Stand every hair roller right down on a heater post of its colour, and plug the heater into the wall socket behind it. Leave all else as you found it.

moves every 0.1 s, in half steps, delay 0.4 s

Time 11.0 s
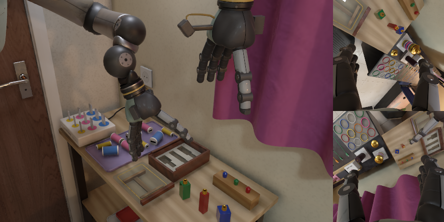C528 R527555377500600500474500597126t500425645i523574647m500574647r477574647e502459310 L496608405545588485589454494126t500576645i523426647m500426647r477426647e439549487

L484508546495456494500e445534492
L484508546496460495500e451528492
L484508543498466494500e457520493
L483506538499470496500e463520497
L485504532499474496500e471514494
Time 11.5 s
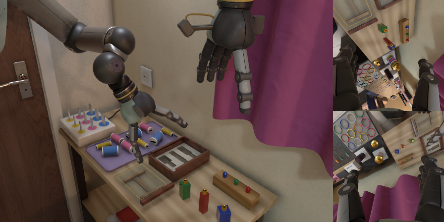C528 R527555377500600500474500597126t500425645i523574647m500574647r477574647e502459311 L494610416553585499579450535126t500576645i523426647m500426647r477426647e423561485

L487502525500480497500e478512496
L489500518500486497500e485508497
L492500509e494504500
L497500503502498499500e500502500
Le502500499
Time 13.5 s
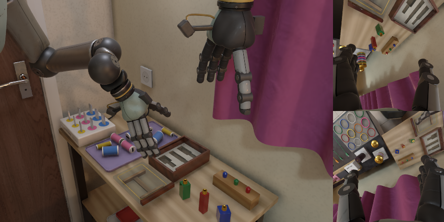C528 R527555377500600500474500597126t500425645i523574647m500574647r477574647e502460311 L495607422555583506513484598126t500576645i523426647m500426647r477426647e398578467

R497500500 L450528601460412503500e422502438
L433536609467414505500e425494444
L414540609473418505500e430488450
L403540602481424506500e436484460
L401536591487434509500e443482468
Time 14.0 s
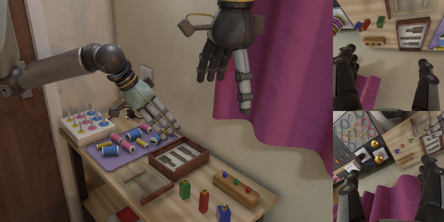C528 R527555377500600500474500597126t500425645i523574647m500574647r477574647e503460311 L492609439551586508446524581126t500576645i523426647m500426647r477426647e377583446

L407530573491446508500e454482474
L424520553494460505500
L448512535498474504500
L475504517500486503500
hold
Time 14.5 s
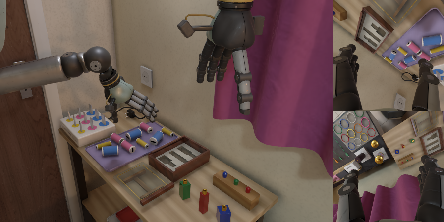C528 R527555378500600500474500597126t500425645i523574647m500574647r477574647e503460311 L467621466534592520407530519126t500576645i523426647m500426647r477426647e360579429

hold
hold
L497498497
E494502
E476508
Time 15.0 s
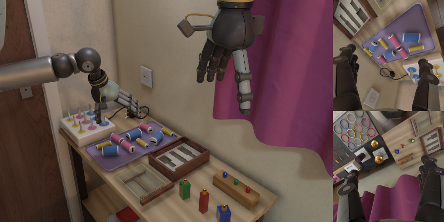C528 R527555377500600500474500597126t500425645i523574647m500574647r477574647e503460311 L457623473528593523404528502126t500576645i523426647m500426647r477426647e358577427

E456514
E449516
E462512
hold
hold
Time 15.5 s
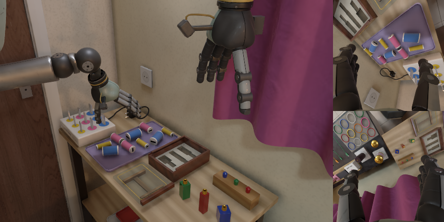C528 R527555377500600500474500597126t500425645i523574647m500574647r477574647e503460311 L457623472528593524404528503126t500576645i523426647m500426647r477426647e357577428

hold
hold
hold
hold
hold
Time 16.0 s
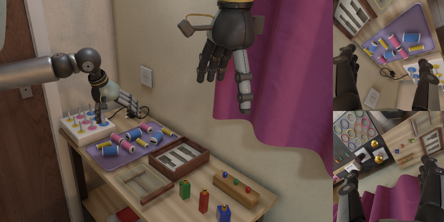C528 R527555377500600500474500597126t500425645i523574647m500574647r477574647e503460311 L457623472528593524404528503126t500576645i523426647m500426647r477426647e357577428

Li500495498r500495498
Li500487494r500487494
Li500477487r500477487
hold
Li500484489r500484489
Li500491493r500491493
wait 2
L500490503500496500500t500498500i500499499m500502500r500499499
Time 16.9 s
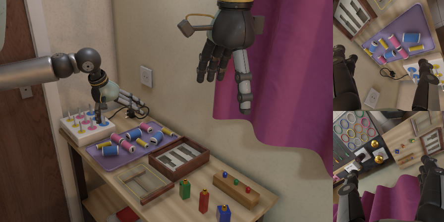C528 R527555377500600500474500597126t500425645i523574647m500574647r477574647e503460311 L457623472528593524404528503126t500576645i523403634m500426647r477403634e357577428

L501482508497488500500t500495500m500505500
L505488514493474502500t500492500m500508500
L508500519489460504500t500490500m500510500
L510512527488448506500t500490500m500511500
L513522532488438506500t500491500m500511500
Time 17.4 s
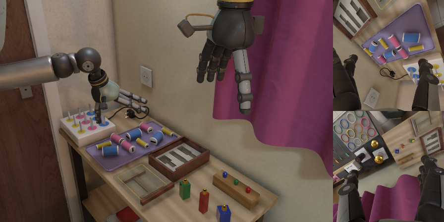C528 R527555377500600500474500597126t500425645i523574647m500574647r477574647e503460311 L458621473527593524404528499126t500574645i523398630m500428647r477398630e359578427

L514526535489434504500t500493500m500511500
L514528535488432503500t500494500m500511500
L512526534488432503500t500494500m500511500
L510526533489432504500t500493499m500511500
L512526534491434506500t500492499m500504500
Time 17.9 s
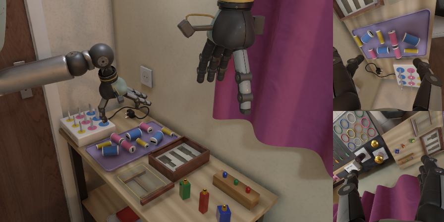C528 R527555378500600500474500597126t500425645i523574647m500574647r477574647e503460311 L461626481510597523416521449098t500560646i523399630m500445647r477399630e370582439

L514528535491432506500t500492499m500505500
L514528535491432506500t500491500m500504500
L512528534492432507500t500491500
L511528536492432507500t500498500i500499499m500507499r500499499
L511528536492434507500t500483498i500501501m500530493r500501501
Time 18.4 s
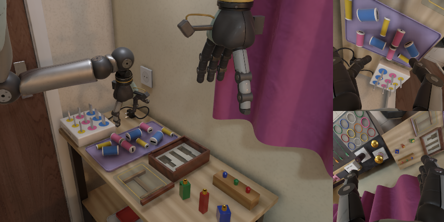C528 R527555377500600500474500597126t500425645i523574647m500574647r477574647e503460311 L464633489495599515458511410078t500552645i523399630m500456647r477399630e387584446

L512530537491434508500t500501500i500499498m500499500r500499498
L512530537492434511500t500499500m500493501
L510532533492440511500t500498500i500497497m500489502r500497497
L507534528493450510500t500499500m500494500
L504534518495466506500t500499500m500497500
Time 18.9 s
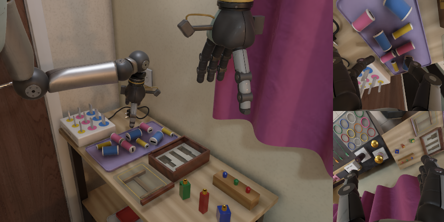C528 R527555378500600500474500597126t500425645i523574647m500574647r477574647e503460311 L467642499483599499520502402048t500540645i523400631m500474644r477400631e405582452

L503530510499482504500t500501500
L499518502502494501500i500496496r500496496
L498504499t500501500
hold
hold
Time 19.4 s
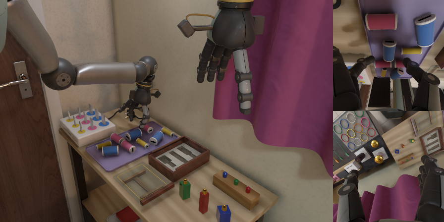C528 R527555378500600500474500597126t500425645i523574647m500574647r477574647e503459311 L470652506478596482562500422060t500540645i523400631m500462646r477400631e420578457

hold
hold
hold
hold
L497496498
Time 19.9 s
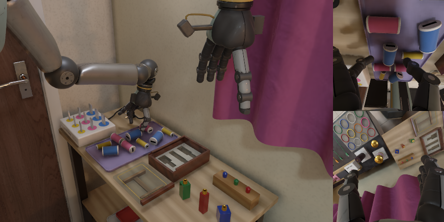C528 R527555378500600500474500597126t500425645i523574647m500574647r477574647e503459311 L470653506478596483563500422061t500540645i523400631m500461646r477400631e420578457

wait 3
L503512500t500497500i500498498m500503500r500498498
L506526499t500493500m500507500
L506530499500502500500t500490500m500510500
L504526501t500488500i500497497m500512500r500497497
L500522500t500488500m500512500
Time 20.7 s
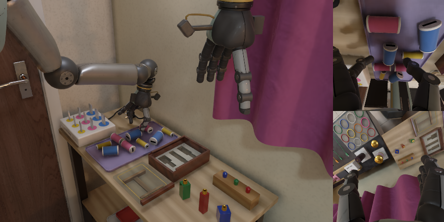C528 R527555378500600500474500597126t500425645i523574647m500574647r477574647e503459311 L470654506478596483563500422061t500540645i523400631m500461646r477400632e421577457

L500518497t500497499i500497497m500504499r500497497
L498510496t500490497i500499499m500514496r500499499
Lt500498500i500496497m500502500r500496496
Lt500498500m500503500r500496496
L498498499t500490498i500498498m500514496r500498498
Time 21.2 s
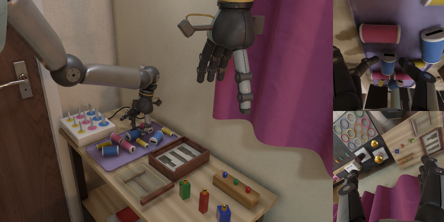C528 R527555378500600500474500597126t500425645i523574647m500574647r477574647e503459311 L472661506478596483562500422034t500527645i523401632m500476646r477401633e425576458

Lt500482494i500504503m500526489r500501501
Lt500480492i500506505m500529487r500504503
L498496499t500479492i500506505m500530487r500505504
L498482499507500498500i500506505r500505504
L497464498515500496500t500480493i500507505r500505504
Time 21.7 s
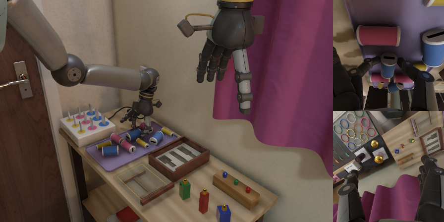C528 R527555378500600500474500597126t500425645i523574647m500574647r477574647e503459311 L472662506478596483562500421030t500526644i523399631m500478646r477403634e425576457

L496446492527500490500i500507505
L494436488540500483500
L493436482552502474500i500504502
L492440481557502468500
L489446482554502461500
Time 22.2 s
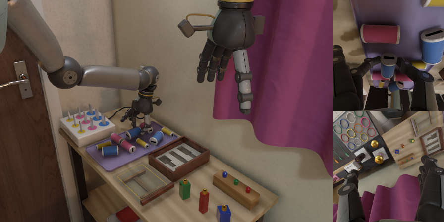C528 R528556378500600500474500597126t500425645i523574647m500574647r477574647e503459311 L471657507480598490562505422028t500524644i523409638m500478645r477409639e416580454

L486450482552502454500i500504502
L484448485550504450500i500505503e385496426
L478446489545506446500e383484422
L474442495539508444500e378468436
L466440499536512442500e376452459
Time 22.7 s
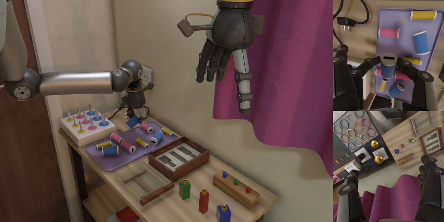C528 R527555378500600500474500597126t500425645i523574647m500574647r477574647e503460311 L470640503513590541567523429028t500524644i523414641m500478646r477412641e384584444

L459442504530516440500e380442490
L453446510524520441500e390436510
L445458514517520450500e409438522
L434474518512518461500
L419494524507512478500
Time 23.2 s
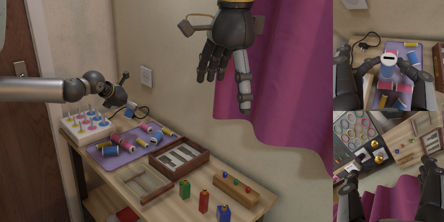C528 R527555377500600500474500597126t500425645i523574647m500574647r477574647e503460311 L463624503555553564570512430028t500524644i523419644m500478646r477412641e351574431

L410512530
L412532531
L421546528
L444550521
L469544512
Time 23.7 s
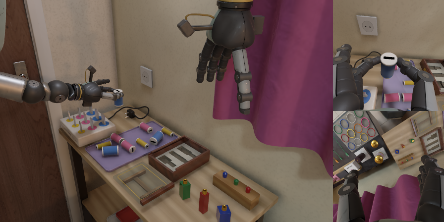C528 R527555378500600500474500597126t500425645i523574647m500574647r477574647e503460311 L447618508575528560563499422028t500524644i523419644m500478646r477412641e332559435

L488526503
hold
hold
L497498498
hold
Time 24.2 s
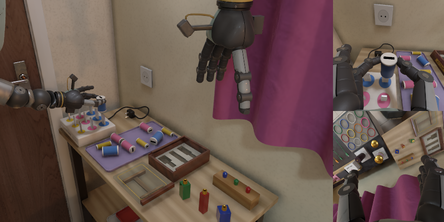C528 R527555378500600500474500597126t500425645i523574647m500574647r477574647e503460311 L431630514575528560563499422028t500524644i523419644m500478646r477412641e331558436

hold
L500498500
L502500501
L503504502500500497500
L502506501
